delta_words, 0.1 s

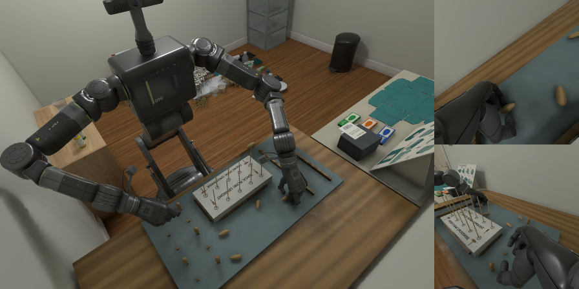R -235 777 449, 32 82 48, 84 0 -55, 19, tips 16 23 106, 17 70 107, 6 44 74, -10 40 66, -21 39 59. L 181 865 513, -14 99 -7, -46 0 89, 15, tips 17 -26 106, 17 -67 108, 6 -43 74, -10 -40 66, -22 -39 59. Base. Camera 878, -7 72 69, 100 10 0

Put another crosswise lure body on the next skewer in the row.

R right 0 tipaway 0 open 1t500500500i499500500m500500500r500500500l500500500 L down 1 tipaway 0 close 4t500498500i500502499m500500500r500501500l500500500 B500500500
